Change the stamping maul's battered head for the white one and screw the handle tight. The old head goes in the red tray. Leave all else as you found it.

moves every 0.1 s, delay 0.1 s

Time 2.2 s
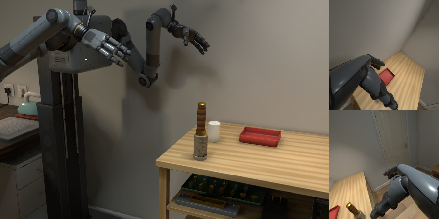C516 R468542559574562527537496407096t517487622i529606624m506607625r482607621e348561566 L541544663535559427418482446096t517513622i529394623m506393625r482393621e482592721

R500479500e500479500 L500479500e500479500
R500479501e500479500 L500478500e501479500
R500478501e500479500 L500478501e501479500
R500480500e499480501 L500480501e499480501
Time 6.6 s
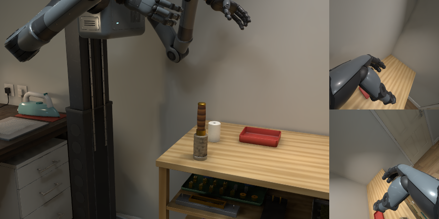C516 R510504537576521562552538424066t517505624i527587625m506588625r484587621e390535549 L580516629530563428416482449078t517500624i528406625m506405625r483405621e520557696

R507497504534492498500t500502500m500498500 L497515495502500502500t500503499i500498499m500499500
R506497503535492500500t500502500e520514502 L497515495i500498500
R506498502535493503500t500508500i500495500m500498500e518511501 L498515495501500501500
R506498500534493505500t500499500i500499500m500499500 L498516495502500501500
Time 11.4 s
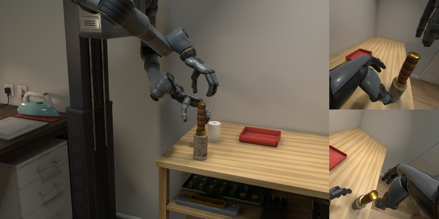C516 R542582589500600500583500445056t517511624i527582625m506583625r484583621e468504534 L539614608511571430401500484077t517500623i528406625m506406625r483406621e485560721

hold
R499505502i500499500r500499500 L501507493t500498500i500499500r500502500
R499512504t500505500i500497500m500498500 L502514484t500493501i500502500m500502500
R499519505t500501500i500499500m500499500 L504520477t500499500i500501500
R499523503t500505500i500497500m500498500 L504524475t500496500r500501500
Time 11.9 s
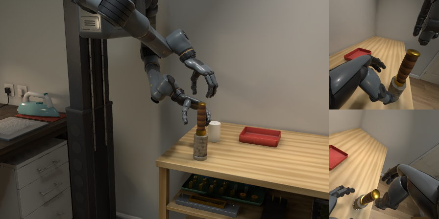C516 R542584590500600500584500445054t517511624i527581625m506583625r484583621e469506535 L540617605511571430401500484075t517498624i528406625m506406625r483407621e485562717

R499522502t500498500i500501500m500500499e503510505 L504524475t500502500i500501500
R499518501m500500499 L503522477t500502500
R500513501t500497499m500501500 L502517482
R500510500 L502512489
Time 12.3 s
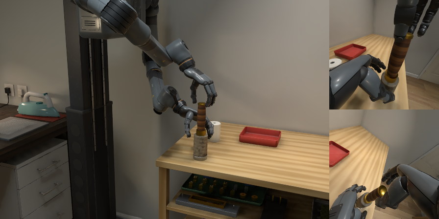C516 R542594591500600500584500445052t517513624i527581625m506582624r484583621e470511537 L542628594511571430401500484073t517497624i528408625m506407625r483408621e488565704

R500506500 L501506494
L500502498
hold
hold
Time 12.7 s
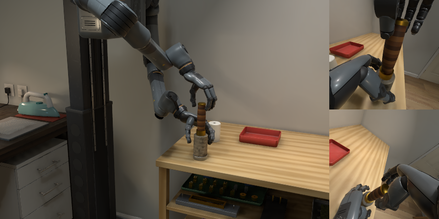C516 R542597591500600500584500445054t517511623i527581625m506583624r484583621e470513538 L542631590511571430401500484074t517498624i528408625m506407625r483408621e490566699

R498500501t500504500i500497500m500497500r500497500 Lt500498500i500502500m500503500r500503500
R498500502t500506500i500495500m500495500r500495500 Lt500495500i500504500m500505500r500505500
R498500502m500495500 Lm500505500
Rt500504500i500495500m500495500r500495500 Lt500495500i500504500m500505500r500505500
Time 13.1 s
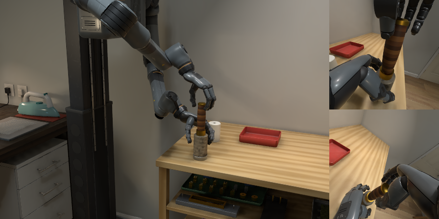C516 R541597592500600500584500445047t517515623i526578625m506579624r485579621e470513538 L542631590511571430401500484068t517495624i527411625m506411625r484411621e490566699

Rt500504500i500495500m500495500r500495500 Lt500496500i500504500m500505500r500505500
Ri499495500m500495500r500495500 Lt500496500i500504500m500505500r500505500
Rt500503500i499494500m500495500r500495500 Lt500496500i500504500m500505500r500505500
Rt500503500i499494500m500495500r500495500 Lt500496500i500504500m500505500r500505500
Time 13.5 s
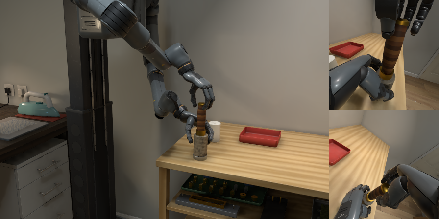C516 R541597592500600500584500445037t517519623i526572625m506573624r485573621e470513538 L542631590511571430401500484058t517491624i527415625m506417625r484417621e490566699

Rt500503500i499494500m500495500r500495500 Lt500496500i500504500m500501500r500505500
Rt500504500i499494500m500501500r500495500 Lt500496500i500505500m500499500r500505500
Rt500504500i499494500r500494500 Lt500496500i500505500r500505500
Ri500499500r500495500 Lt500501500i500505500r500505500
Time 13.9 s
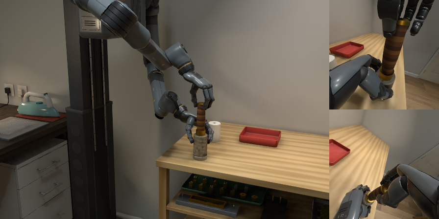C516 R541597592500600500584500445029t517523623i525566625m506571625r486567621e470513538 L542631590511571431401500484052t517487624i527420625m506418625r485423621e490566699

Rt500504500r500494500 Lt500492499m500503499r500501500
Rt500504500i500501499r501494500 Lt502473495i499514498m500509499
R500500500t500504500r501494500 Lt504457486i498523494m500513497
Rt500504500r501494500 Lt504455484i498526493m500514497
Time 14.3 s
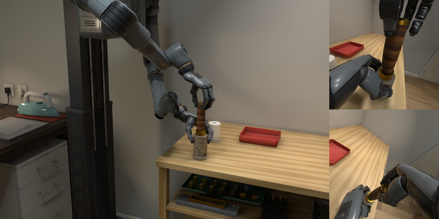C516 R541597592500600500584500445026t517527623i525567625m506572625r486560621e470513538 L542631590511571430401500484047t517484623i526421625m506419624r485425621e490566699

Rt500499500r500499500 Lt505454483i498529492m500517496r501508498
Rt501513497i499490498m500495499r499506500
Rt502527489i499482494m500491497
Rt504539482i498476491m500488496
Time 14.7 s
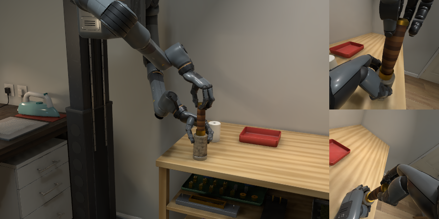C516 R541597592500600500584500445022t517530623i525566625m506571624r486560621e470513538 L542631590511571431401500484046t517483624i526422625m506419624r485425621e489566699

Rt505537481i498476490
Rt506538480i498474489m500486495r500499500
R500499499500499500500t507539479i498474489m500485495
R499499500500493500500
R498499500500483500500
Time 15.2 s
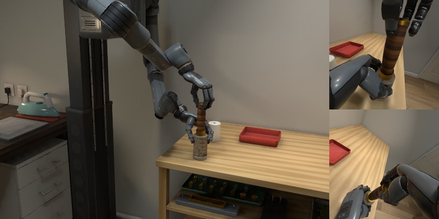C516 R541597592500600500584500446019t516533622i525564624m506571624r486562621e470513538 L542631590511571431401500484046t517483624i526422625m506419624r485426620e490566699

R498499499500468500500e488479486
R497499498500454500500
R496499497501448501500e488467486
R496499496501448501500e497464492
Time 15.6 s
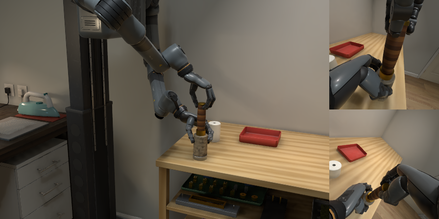C516 R540597592500600499599500488018t516533622i525564624m506571624r486562621e465505533 L542631590511571431401500484046t517483624i526422625m506419624r485426620e490565699

R497499496501448500500e510462501
R498499497500447500500
R499499495500447500500
R500498494500448501500
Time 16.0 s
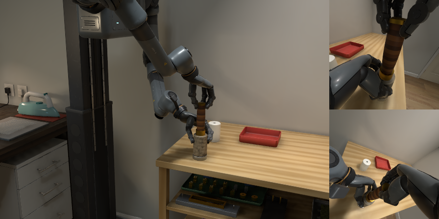C516 R539597591501600500578500563018t516533622i525564624m506571624r486562621e469490533 L542631590511571431401500484046t517483624i526422625m506419624r485426620e489565699

R501498495500448501500
R501498496500447501500e529505526
R501497496499447501500e521523520 Lt505454482r500506499e500500501
R501498495499447501500t509538480m500484494e518530521
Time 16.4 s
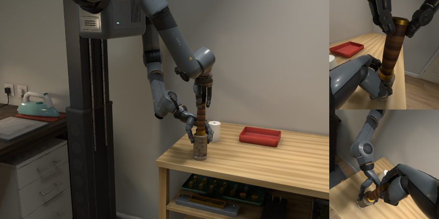C516 R539597590501600501510499600018t516533622i525564624m506571624r486562621e483486544 L542631590511571431401500484046t517484624i526422625m506420624r485426620e489566699

R502498495499447501500e520527528
R503498497499448501500e522521535
R504498499499448500500e522518537
R504498500498450500500e518511536
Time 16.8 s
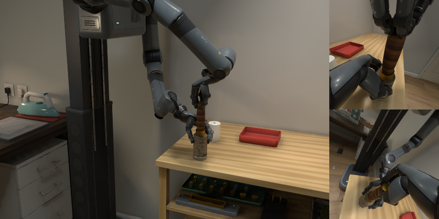C516 R540597588500600501435499576018t517533622i525564624m506571624r486562621e492498556 L542631590511571431401500484046t517484624i526422625m506420624r485426620e489565699

R503498500498460500500e513507528
R501498499499471501500
R500498499499485500500e503503507
R500498499499495500500
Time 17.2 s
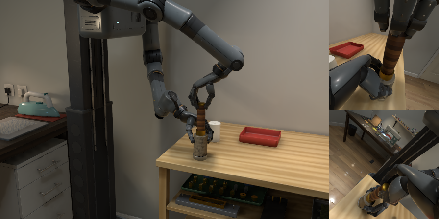C516 R542597589499600501403499524018t517533622i525564624m506571624r486562621e497502568 L542631590511571431401500484046t517484624i526422625m506420624r485426620e489565699

hold
hold
R500499501500507500500t505530486i498480492m500488496
R500499502500514499500t502511497i499493498m500496499
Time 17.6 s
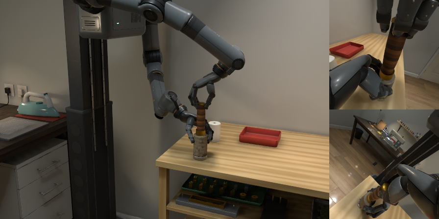C516 R542597588499600500402499520018t517533622i525564624m506571624r486562621e498503569 L542631590511571431401500484046t517484624i526422625m506420624r485426620e489566699

R498499501500527499500t500499500i500501500m500501500r500501500
R497499501500540500500t501499500i500501500m500501500r500502500
R496500500500550500500t501499500i500502500m500501500r500503500
R496500502500555499500t501498500i500503500m500501500r500503500
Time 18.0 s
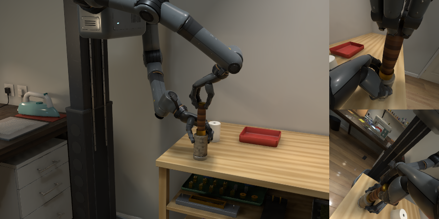C516 R541597589500600500416500555021t517531623i525565624m506573625r486563621e494503561 L542631591511571431401500484046t517483624i526422625m506419624r485426621e489566699

R497499503501557499500t500493500i501506500m500505500r499507500e467489455
R498499503501558500500t500491500m500506499r499508500 Le504499501
R498500503501558500500i500504500
R499500504501558500500t500495501m500501500 Lt505460487i498525494m500515497r500505500
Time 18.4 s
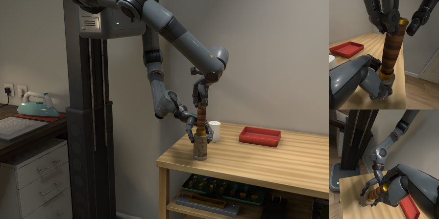C516 R540597589500600499485501599032t517526623i526570624m506578624r485570621e481499543 L542631590511571431401500484046t517483624i526422625m506419624r485426621e490565699

R499499504501558499500m500497501 Lt505458485i498526493
R500499503501558499500m500495501
R501499503501558499500m500495500 Lr500506499
R502499503501557499500m500496500e519468515 L500500500t504464489i498523495m500513497r500505499
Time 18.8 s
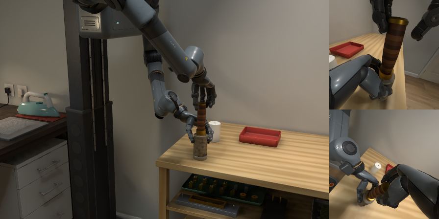C516 R540597590499600499565501576038t517521624i526572624m506577625r485573621e471491534 L542631590511571431401500484046t517483624i526422625m506419625r485426621e490565699

R503499502501558499500e520480516 Lt505460487i498525494m500515497r500506499
R501500499500558500500e510509508 Lt504464489i498522495m500513497r500505499
R498501497499557501500 Lt504462488i498524494m500514497
R496502497499557501500
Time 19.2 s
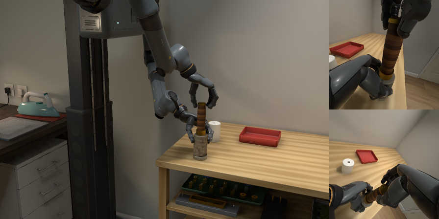C516 R542596592501600501600499501036t517521624i526572624m506573625r485573621e478484539 L542631590511571431401500484046t517483624i526422625m506419625r485426621e490565699

R498501498499557500500 Lt504458485i498526493m500515496r500505499
R499501500499558501500e519528521 Lt505454482i498529492m500517496r500506499
R499501500499558501500
R499501500499557501500e516528525
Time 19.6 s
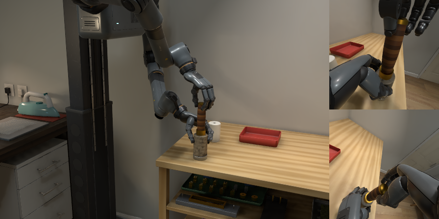C516 R542596590500600501567501425036t517520624i526572624m506573625r485573621e484496546 L542631590511571431401500484046t517483624i526422625m506419624r485426621e490566699

R498500499499557501500
R498499498499555501500
R497500499499545501500
R498500501499532500500e496532512 Lt505457484i498527493m500516496
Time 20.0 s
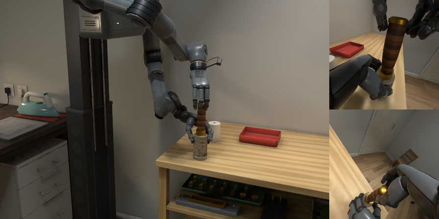C516 R542596590500600501489501401036t517520624i526572624m506573625r485573621e489508556 L542631590511571431401500484046t517483624i526422625m506419624r485426621e490565699

R498500500499518500500e491531506 Lt504464489i498523495m500514497r500505499
Lt503467490i498521495m500512497r500504500
Lt504462488i498524494m500514497r500505499
Lt504458485i498526493m500515496
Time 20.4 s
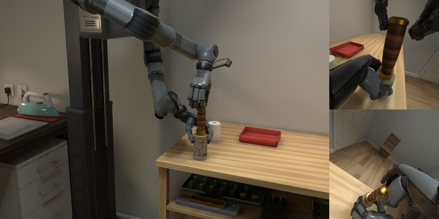C516 R541596590500600500459500409036t517521624i526572624m506573625r485573621e487518559 L542631590511571431401500484046t517484624i526422625m506419624r485426621e490566699

Rt500502500i500499500m500497500r500497500 Lt505454482i498529492m500517496r500506499
R499500502t500505500i500496500m500495500r501494500
R499500503500498500500m500495500
R499500502t500505500i500496500m500495500r501494500
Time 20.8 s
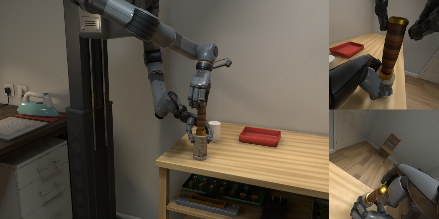C516 R541596590500600500459500409032t517522624i526571624m506570625r485570621e487518559 L542631590511571431401500484046t517483623i526422625m506420624r485426621e490566699

R499500501500497500500t499499500i500496500m500495500r501494500
R499500500500496500500i500496500m500494500r501494500
R499500500500493500500i500496500m500500499r501494500 Lt504459486i498525493m500515496r500505499
R500500500500484500500i500496500r501494499 Lt503466490i499521495m500512497r500504500
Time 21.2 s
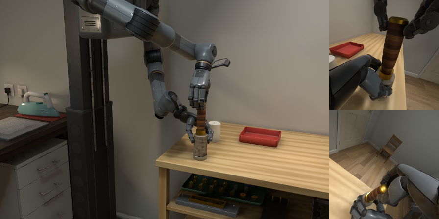C516 R541596591500600500463500407026t517523624i525566624m506565625r486562621e487518559 L542631590511571431401500484046t517483623i526422625m506419624r485426621e490566699

R500500501500473500500i500498500r501494499 Lt503464489i498522495m500513497
R500500501500462500500t501512498i500496499m500495500r500500499 Lt504460487i498525494m500514497r500505499
R499500501500453500500t502522494i499490496m500492498r500502500e493475478 Lt505456484i498527493m500516496r500506499
R498500501500448500500t503530490i499485494m500490497 Lt505454482i498528492
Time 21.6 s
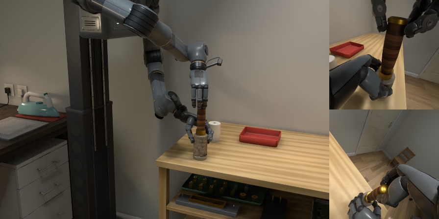C516 R541596591500600500502500400025t517524624i525564625m506566624r487556621e486514554 L542631590511571431401500484046t517484623i526422625m506419624r485426621e490566699

R498500501500447501500t502527490m500490496e486470474
R498500501501448501500i499484495m500489496r500499500
R498500500501448500500t502526491e480473476
R498500500501447500500
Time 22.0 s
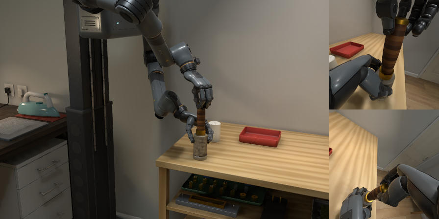C516 R541596591499600500572500431021t517528623i525564624m506565625r486559621e480502543 L542631590511571431401500484046t517483623i526422625m506420624r485426621e490565699

R498500500501447500500e480477482
R498500500501448500500
R498500499501448500500e488482491
R498500499501448501500
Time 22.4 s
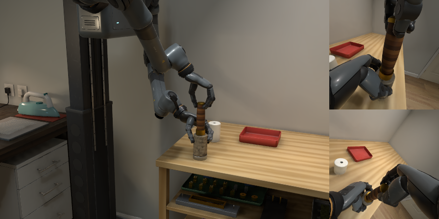C516 R541596592500600499600500504021t517527623i525564624m506565625r486558621e472491535 L542631590511571431401500484046t517483623i526422625m506419624r485426621e490565699

R499500498501448501500
R500500498501448501500
R500500498501447501500
R500500498500447501500
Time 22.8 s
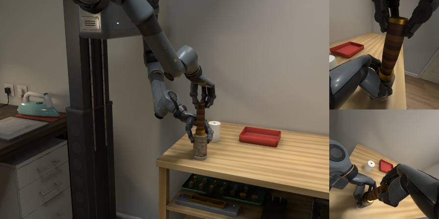C516 R540596591501600500567500575021t516527623i525564624m506565625r486558621e472488535 L542631590511571431401500484046t517483623i526422625m506420624r485426621e490565699

R501500498500448501500
R502500498500448501500
R502500499500448501500
R501500499499448501500
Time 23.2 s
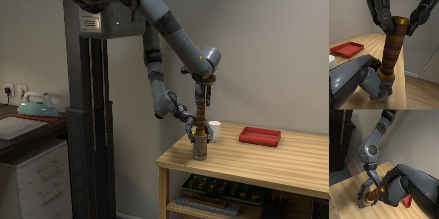C516 R540596591501600501492499600021t516527623i525564624m506565625r486558621e483492544 L542631590511571431401500484046t517483623i526422625m506420624r485426621e490565699

R501500500499448501500
R501500500499448501500
R501499500499449500500m500488495e517515534
R501499500499458500500e509515523
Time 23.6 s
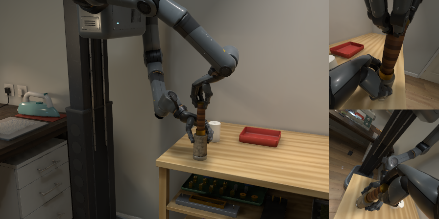C516 R541596591500600501423499564021t516527623i525564624m506565625r486558621e495498561 L542631590511571431401500484046t517483623i526422625m506420624r485426621e490565699

R501500500499470500500
R500500500499483500500
hold
hold
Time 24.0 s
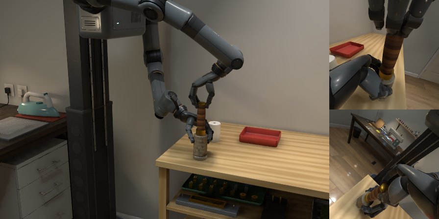C516 R541597591500600500402500520021t516527623i525564624m506565625r486558621e498502569 L542631590511571431401500484046t517483623i526422625m506420624r485426621e490565699

hold
R500500500500506500500t502515496i499491497m500493497
R500500500500514500500t500501500i500499500m500499500
R499500499500527499500t500499500i500501500m500501500r500501500
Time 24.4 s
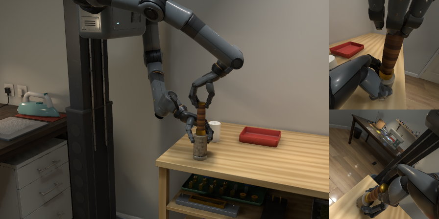C516 R541597591499600500403500523021t516527623i525564624m506565625r486558621e498502569 L542631590511571431401500484046t517483623i526422625m506420624r485426621e490565699

R499500499500539499500t501499500i500502500m500501500r500502500 L500501500
R499501500501548500500t501499500i500502500m500502500r500503500
R498501500501554500500t501498500i500503500m500502500r500504500
R498500500500557499500t501494500i501506500m500506499r499510500
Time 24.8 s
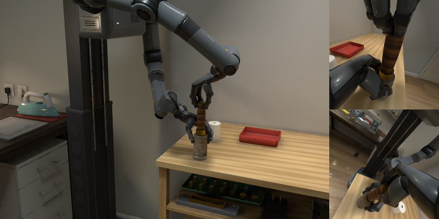C516 R541597591500600500429500570026t516525623i525566625m506568625r486559621e492502557 L542631590511571431401500484046t517483623i526422625m506420624r485426621e490565699

R499499501500557499500t500496500m500506499r499511500
R499499502501556499500t500498500r499510500
R499499502501556499500m500501500
R500499502501557500500m500499500
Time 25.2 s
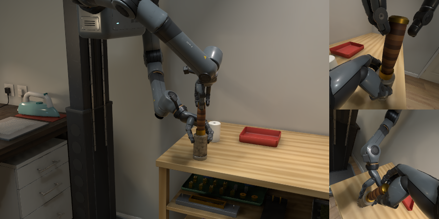C516 R540597591500600499507501600036t516520623i526572625m506574624r485571621e477498539 L542631590511571431401500484046t517483623i526422625m506420624r485426621e490565699

R500500502501557500500
R501500503500556499500 L500501500
R501499502500556499500e519466515
R502499501500557499500e518482515
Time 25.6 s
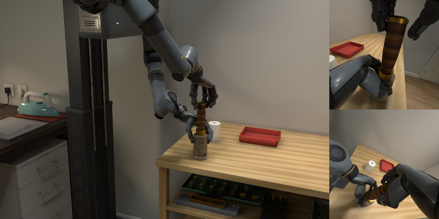C516 R540596592499600500580501560036t516521623i526572625m506573624r485573621e473487536 L542631590511571431401500484046t517483623i526422625m506419624r485426621e490565699

R501501499499556499500e508510505
R499501498499556500500e507525503
R498502498499556501500
R499501499498556501500e521524520
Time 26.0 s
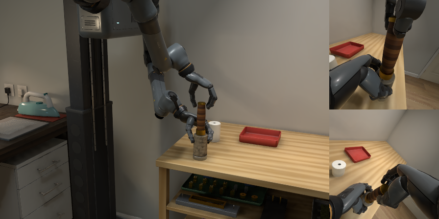C516 R541596592500600502598500479036t516521623i526572625m506573624r485573621e478488540 L542631590511571431401500484046t517483623i526422625m506419624r485426621e490565699

R500500501498556501500
R501500501499556500500e519528525
R501500500499556500500
R500500499499556501500e514528526
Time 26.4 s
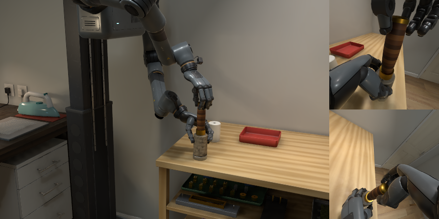C516 R541596591500600501549501413036t516521623i526572625m506573624r485573621e486499548 L542631591511571431401500484046t517483623i526422625m506420624r485426621e490565699

R499500499499554501500
R500499501499544500500
R501500502500531500500e494535512
R501500500500517501500e489535507
